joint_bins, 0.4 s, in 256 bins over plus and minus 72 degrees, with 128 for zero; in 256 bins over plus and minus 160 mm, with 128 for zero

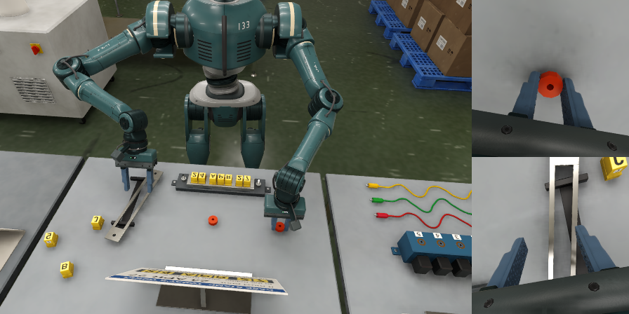R joints 66 58 -81 111 -127 72 63, 495 -264 84, 41 -4 -91, -10 -100 0, 61. L joints 68 18 -76 51 -110 81 26, 595 168 17, 1 -1 -100, -9 -100 1, 27. Torso joints 466. Base. Camera 1100 9 822, -71 3 -71, 2 100 2

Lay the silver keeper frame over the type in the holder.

124 125 128 122 123 131 143 141 128 128 128 128 128 128 128 2 128 128 128 128
